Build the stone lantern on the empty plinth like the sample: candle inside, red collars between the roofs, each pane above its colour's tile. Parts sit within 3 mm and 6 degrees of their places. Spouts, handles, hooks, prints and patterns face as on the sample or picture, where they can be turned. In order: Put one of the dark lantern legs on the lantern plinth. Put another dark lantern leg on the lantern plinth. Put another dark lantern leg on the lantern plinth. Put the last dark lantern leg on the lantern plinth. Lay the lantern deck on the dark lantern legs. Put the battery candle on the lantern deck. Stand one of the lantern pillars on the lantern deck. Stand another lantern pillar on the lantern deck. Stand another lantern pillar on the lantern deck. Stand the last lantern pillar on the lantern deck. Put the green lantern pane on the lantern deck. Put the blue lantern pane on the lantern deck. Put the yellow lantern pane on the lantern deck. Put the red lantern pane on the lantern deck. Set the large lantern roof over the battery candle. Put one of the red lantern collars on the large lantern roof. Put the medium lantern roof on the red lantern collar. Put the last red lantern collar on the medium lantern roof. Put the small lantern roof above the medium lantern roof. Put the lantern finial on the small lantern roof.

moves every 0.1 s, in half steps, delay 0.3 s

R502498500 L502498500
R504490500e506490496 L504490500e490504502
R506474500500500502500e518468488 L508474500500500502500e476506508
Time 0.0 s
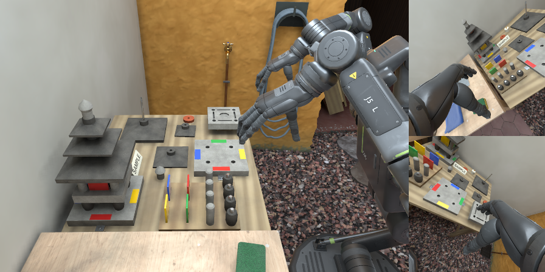C535 R562619495500600500401500510096t515488623i521606624m504606625r487607622l472604602e644575549 L534595386500600500599500490096t515512623i521394624m504394625r487393622l472396602e591590326

R508454498e526444482 L510454500e468498514
R508442498e524430478 L510442498500500502500e468488520
R504442500e518432480 L506440498e474480524
R500452502e512438484 L500452500e480478520
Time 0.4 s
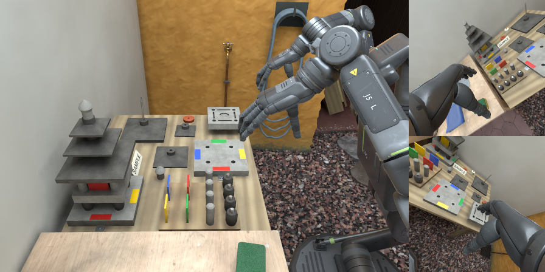C535 R563616495499600500401499510096t515488623i521606624m504606625r487607622l472604602e645573548 L535592386499600500599501490096t515512623i521394624m504394625r487393622l472396602e589591326

R498460502e508442488 L496460502e486478518
R498460500e506444490 L496462502e486480518
R498464500e502446490 L498466502500500498500e484486520
R498478500e500452492 L496480500e484494516
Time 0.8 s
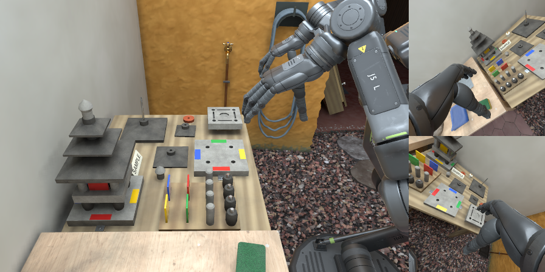C535 R564605495499600500401499510096t515488623i521606624m504606625r487607622l472604602e649560544 L536581386499600500599501490096t515512623i521394624m504394625r487393622l472396602e584587330

R498494500500500498500 L496494500e490502508
L498502500
R500502500500500500500
hold
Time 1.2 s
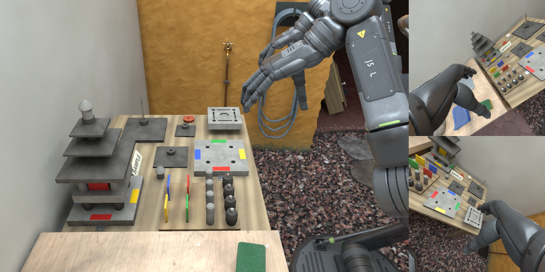C535 R563599495499600500401499510096t515488623i521606624m504606625r487607622l472604602e650549542 L535576386500600500599500490096t515512623i521394624m504394625r487393622l472396602e581584334

hold
hold
R502496500
B501498502
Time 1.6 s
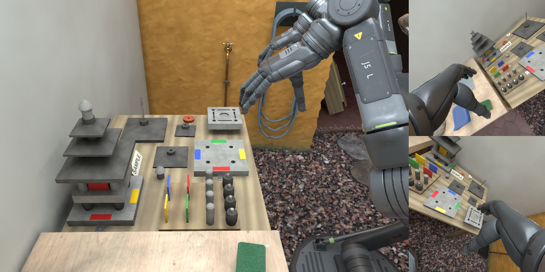C535 R562600495500600500401500510096t515488623i521606624m504606625r487607622l472604602e650548541 L534576386500600500599500490096t515512623i521394624m504394625r487393622l472396602e580585334

B502497504
B502495505
B503494506
B503493507
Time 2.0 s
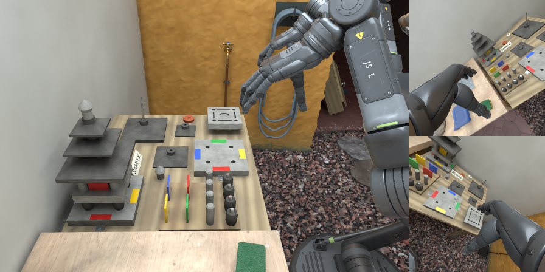C535 R562600495500600500401500510096t515488623i521606624m504606625r487607622l472604602e649548542 L535576386500600500600500490096t515512623i521394624m504394625r487393622l472396602e580585334

B504492509
B504491509
B505491510
B505491510
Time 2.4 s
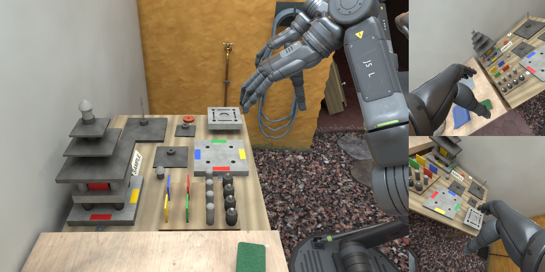C535 R560600496500600500400500508096t515488623i521606624m504606625r487607622l472604602e647548544 L534576386500600500600500492096t515512623i521394624m504394625r487393622l472396602e581585335

B505490511
B506489511
R490506514 B507489510
B507489510
